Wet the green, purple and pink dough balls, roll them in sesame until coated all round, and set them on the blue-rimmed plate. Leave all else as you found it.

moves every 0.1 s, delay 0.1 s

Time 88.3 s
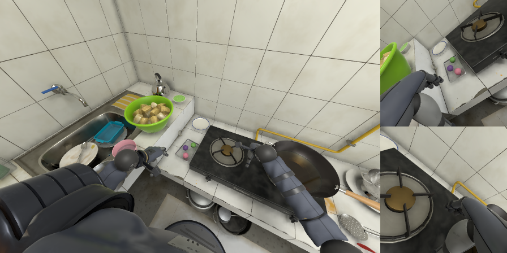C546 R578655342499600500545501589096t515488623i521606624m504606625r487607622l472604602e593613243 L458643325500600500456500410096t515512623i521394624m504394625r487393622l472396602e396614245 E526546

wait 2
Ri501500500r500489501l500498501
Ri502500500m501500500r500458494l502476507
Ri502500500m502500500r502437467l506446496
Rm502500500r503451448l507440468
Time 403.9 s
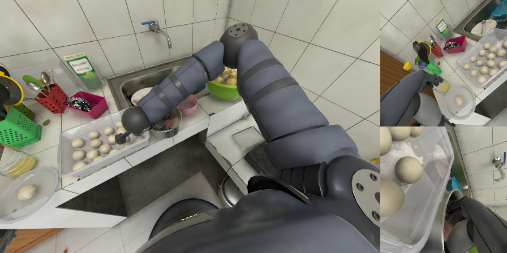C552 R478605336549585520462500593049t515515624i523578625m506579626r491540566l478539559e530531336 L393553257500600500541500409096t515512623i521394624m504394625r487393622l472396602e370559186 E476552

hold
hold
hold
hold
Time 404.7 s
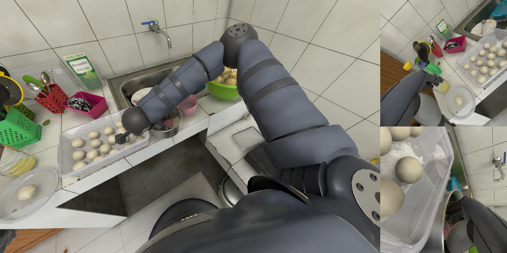C552 R477605336549585520462500593041t519519625i522574626m505576625r490538562l479538555e530531336 L393553257500600500541500409096t515512623i521394624m504394625r487393622l472396602e370559186 E476552

Rt501503500
hold
hold
hold
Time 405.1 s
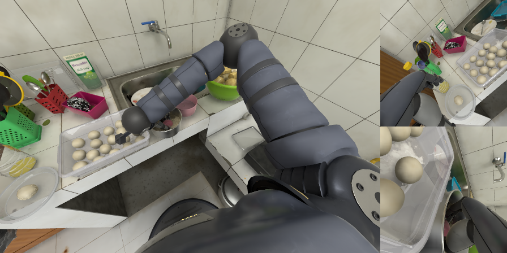C552 R477605336549585520462500593032t521525625i521568626m504575625r491538559l479538554e530531336 L393553257500600500541500409096t515512623i521394624m504394625r487393622l472396602e370559186 E476552

hold
hold
hold
hold
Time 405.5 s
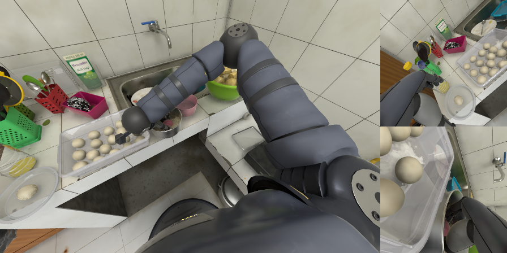C552 R477605336549585520462500593031t521525625i521568626m504575625r491538559l479538554e530531336 L393553257500600500541500409096t515512623i521394624m504394625r487393622l472396602e370559186 E476552

hold
R501500502498500506500
R501499504495500512500
R500499503493500516500
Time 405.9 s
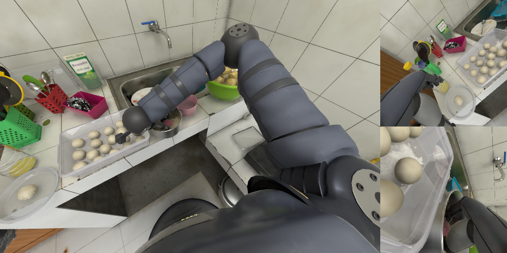C552 R477607333546587519463500593031t521525625i521567626m504575625r491538559l479538554e532533332 L392555253500600500541500409096t515512623i521394624m504394625r487393622l472396602e369561182 E476552

R497500500493500517500
R495500498493500517500e528504504
R495499498493500517500e528507503
R495498498493500517500e527510502
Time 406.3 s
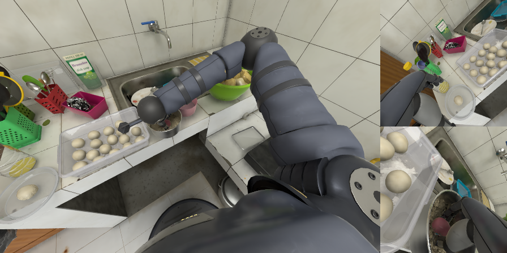C552 R475606337523597509462500593031t521525625i521567626m504575625r491538559l479538554e545534339 L393553257500600500541500409096t515512623i521394624m504394625r487393622l472396602e370559186 E476552

R496499498493500517500
R497499499494500516500
R497499499494500515500
R497500498494500515500
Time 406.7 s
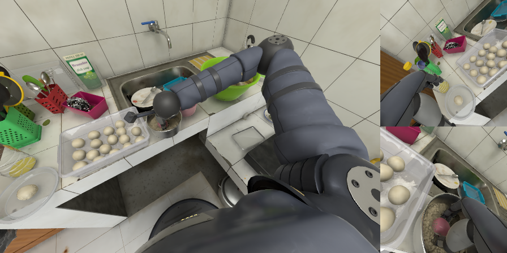C552 R472605336498600500462500593031t521525625i521567626m504575625r491538559l479538554e558539340 L393553257500600500541500409096t515512623i521394624m504394625r487393622l472396602e370559186 E476552

R497499498494500515500
R497500498494500514500
R498500498494500513500e520511496
R501497497497500508500
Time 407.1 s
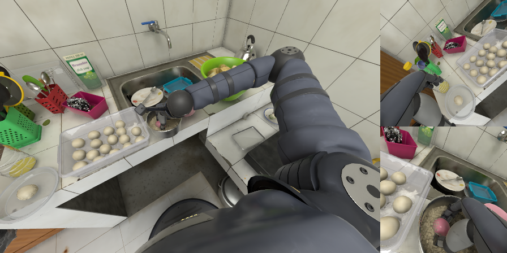C552 R470605334476596490462500593031t521525625i521567626m504575625r491538559l479538554e568545339 L393553257500600500541500409096t515512623i521394624m504394625r487393622l472396602e370559186 E476552

R504495495499500501500
R506494495501500497500
R507494497502500496500
R509496499503500494500
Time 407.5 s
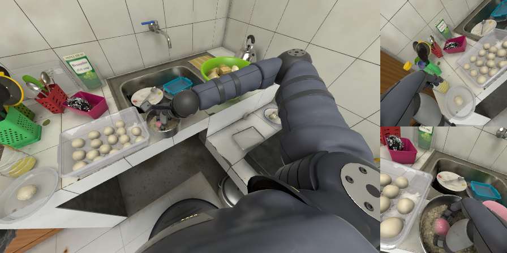C552 R471603333471595488463500593030t521526625i521567626m504575625r491538559l479538554e572545338 L393553257500600500541500409096t515512623i521394624m504394625r487393622l472396602e370559186 E476552

R510497501503500492500
R510498502504500490500
R509498503505500488500
R508499503505500486500e484484502
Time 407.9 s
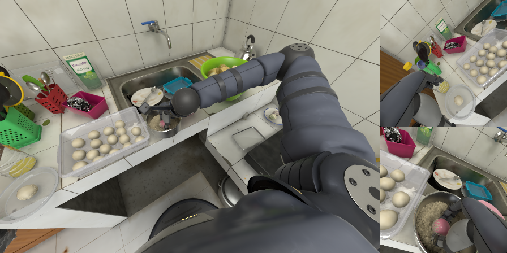C552 R476602333482598493462500593030t521526625i521567626m504575625r491538559l479538554e570541338 L393553257500600500541500409096t515512623i521394624m504394625r487393622l472396602e370559186 E476552

R507501503506500485500e479484502
R506503503506500485500e477489502
R504504503506500485500e475491502
R502505503506500486500e473492501
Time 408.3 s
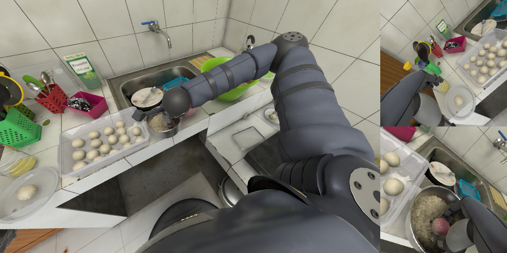C552 R480602335503600501462500593030t521526625i521567626m504575625r491538559l479538554e562536339 L393553257500600500541500409096t515512623i521394624m504394625r487393622l472396602e370559186 E476552

R501506503506500487500e475494501
R502506503505500488500e478496500
R501504504504500490500e483496500
R498498504
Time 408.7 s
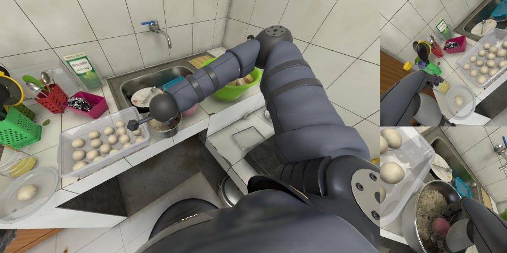C552 R482604336524597510462500593030t521526625i521567626m504575625r491538559l479538554e551533339 L393553257500600500541500409096t515512623i521394624m504394625r487393622l472396602e370559186 E476552

R495493504500500500500
R493492503498500504500
R492492501498500506500
R491494499498500506500
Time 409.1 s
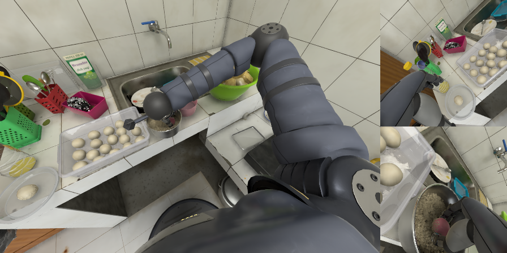C552 R480603338526596510462500593030t521526625i521567626m504575625r491538559l479538554e549532339 L393553257500600500541500409096t515512623i521394624m504394625r487393622l472396602e370559186 E476552

R489497497498500505500
R490499497498500505500
R491500497498500506500
R493502496497500507500
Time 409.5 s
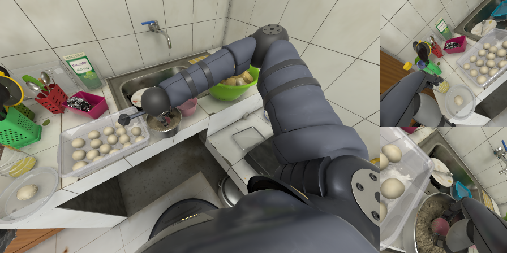C552 R475601337518598507462500593030t521526625i521567626m504575625r491538559l479538554e549533339 L393553257500600500541500409096t515512623i521394624m504394625r487393622l472396602e370559186 E476552

R494504495497500506500
R495504496497500506500
R495504496498500507500
R496504496498500507500
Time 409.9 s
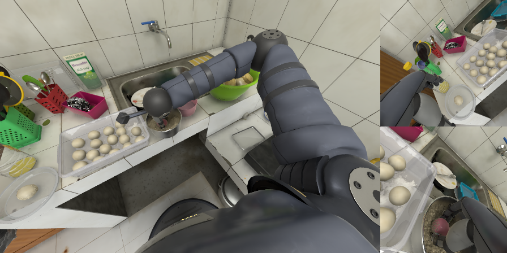C552 R472602335508600503462500593030t521526625i521567626m504575625r491538559l479538554e551535339 L393553257500600500541500409096t515512623i521394624m504394625r487393622l472396602e370559186 E476552

R497504497497500506500e508503501
R497503497497500507500
R497501497497500507500
R499500499498500505500
